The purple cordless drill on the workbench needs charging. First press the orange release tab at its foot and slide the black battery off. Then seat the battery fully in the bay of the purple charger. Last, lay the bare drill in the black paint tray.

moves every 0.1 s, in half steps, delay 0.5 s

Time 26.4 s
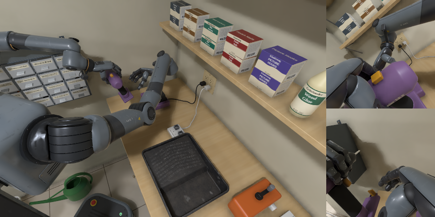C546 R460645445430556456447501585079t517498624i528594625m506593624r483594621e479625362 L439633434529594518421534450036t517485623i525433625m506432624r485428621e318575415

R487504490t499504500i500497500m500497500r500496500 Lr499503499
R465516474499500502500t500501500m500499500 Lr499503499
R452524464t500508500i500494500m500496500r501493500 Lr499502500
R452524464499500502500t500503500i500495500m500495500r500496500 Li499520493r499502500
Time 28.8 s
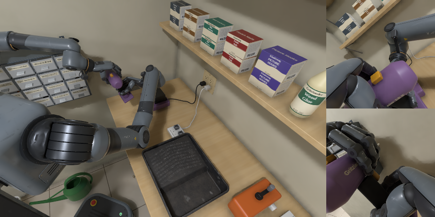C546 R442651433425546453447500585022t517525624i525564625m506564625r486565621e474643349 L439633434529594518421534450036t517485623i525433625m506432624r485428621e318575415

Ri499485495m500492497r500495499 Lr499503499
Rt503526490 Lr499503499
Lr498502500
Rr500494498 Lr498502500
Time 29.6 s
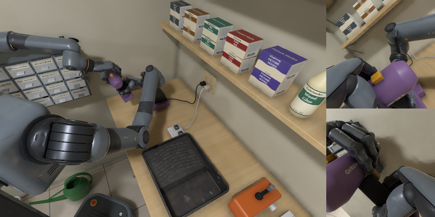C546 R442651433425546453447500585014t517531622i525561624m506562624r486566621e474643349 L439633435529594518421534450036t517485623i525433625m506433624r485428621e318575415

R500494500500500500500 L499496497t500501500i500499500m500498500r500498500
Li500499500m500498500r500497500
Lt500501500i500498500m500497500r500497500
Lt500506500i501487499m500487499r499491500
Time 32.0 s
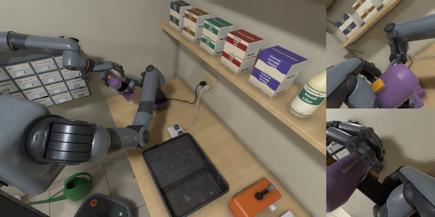C546 R443651433425545452447501585010t517533621i525561624m506558623r486561619e474642349 L439633434529594518421534450078t517503624i528409625m506409625r483409621e318575415

R537512470 L486450487t500505500
R556520454 L479426482t500506499i500495500m500494500r500495500e474456480
R563518449 L476420479t500508498i500495501m500493500r499493500
R568514447505500498500t506520493r500500501 L481440483t500506499i500495500
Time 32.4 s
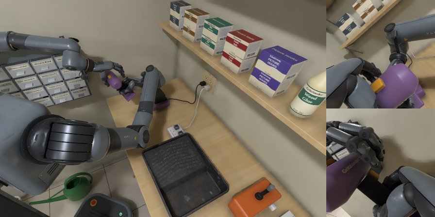C546 R443651433425545452447501585010t517533621i525561624m506558623r486561619e474642349 L439633434529594518421534450076t517501623i528409625m506409625r483409621e318575415

R572510444510502491500 L491470492t500502500
R577508442514506488500t506519493r500499500e545502435 L496494498t500497501
R581506437514506487500i499482493r500497499e554494425
R583502433514506487500
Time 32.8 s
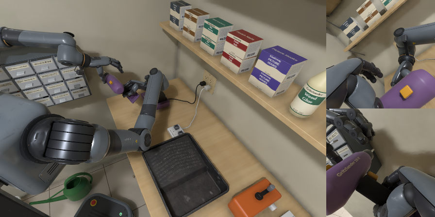C546 R451655427425546452447501585007t516535621i525561624m506556622r486560619e478645343 L435622432529594518421534450088t517507623i528403625m506403625r483403621e313567411

R582502430514504487500
R579502432514504487500
R579504432514506487500e537480429
R580504434514506487500e535474428
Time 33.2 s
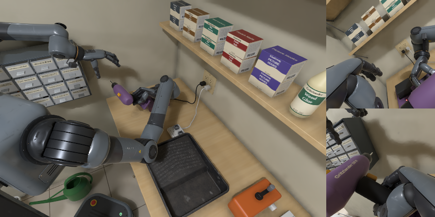C546 R467658415427555459450498586007t517535621i525562624m506556622r486559620e487646329 L433616431529594518421534450095t517510623i529399625m506398625r482398621e312566410

R583502433514506487500
R581504432514506487500
R577504431513504486500t504519494
R572504428513504486500
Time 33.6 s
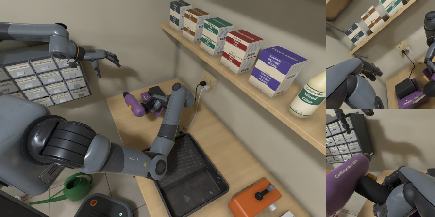C546 R484661401433567468453494588007t518535621i525561624m506556622r486557619e493644314 L434616431529594518420534450094t517509623i529399625m506398625r482398621e312566410

R569506425514506487500
R564508421514506487500
R559508418514506487500
R552510413514504487500
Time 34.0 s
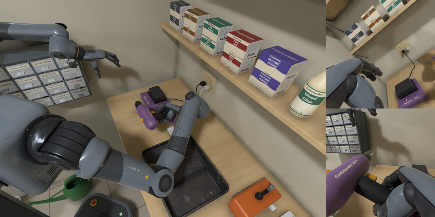C546 R502663387440577479456490589007t518535621i525561624m506556622r486557619e496641301 L434616431529594518420534450094t517509623i529399625m506398625r482398621e312566410

R547512411514504487500
R542514407513506484500
R536514405513506484500
R533514401514506487500
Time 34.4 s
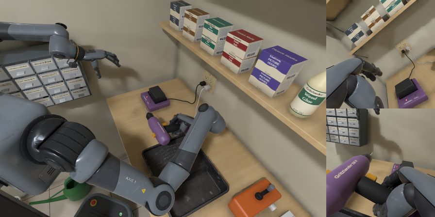C546 R517666371449586490458485590007t517535622i525561624m506556622r486557619e494639288 L434616431529594518421534450094t517509623i529399625m506398625r482398621e312566410

R532514400514506488500
R532518400513506486500
R531518402513504486500
R523512425510504491500t504519493r500499500
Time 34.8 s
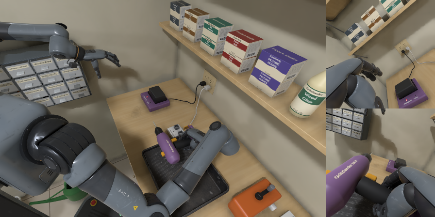C546 R527670352460592502460480590007t517535622i525561624m506556622r486557619e488639275 L434616431529594518420534450094t517509623i529399625m506398625r482398621e312566410

R509502463505502498500
hold
R498492504
Rr500498499
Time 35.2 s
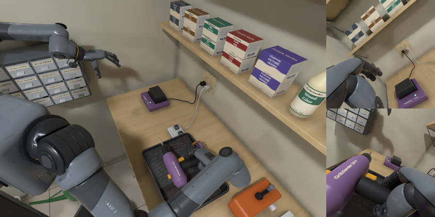C546 R535675331472595514461475589007t517535622i525561624m506556622r486557619e481639266 L434616431529594518420534450094t517509623i529399625m506398625r482398621e312566410

R498492499
hold
L496500498
R498492499
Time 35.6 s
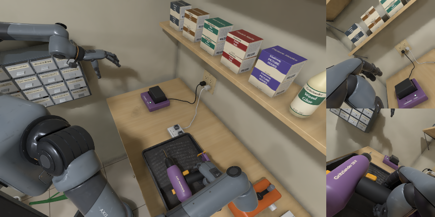C546 R537677324476595519461473588007t517535622i525561624m506556622r487557619e479639264 L434616431529594518420534450094t517509623i529399625m506398625r482398621e312566410

L497500503
hold
hold
R496518498498500504500
